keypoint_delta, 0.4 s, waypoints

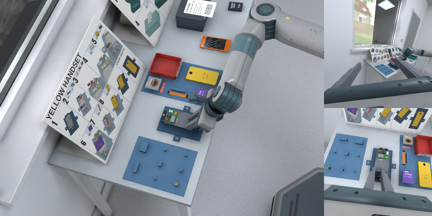R -28 1350 659, -44 89 14, 32 0 95, 19. L -5 1119 87, -51 7 85, 82 -27 51, 128. Base. Camera 1407, -8 88 47, 100 10 0

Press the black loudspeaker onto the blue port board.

R500513500505500509499500491 L499500500 B500500500
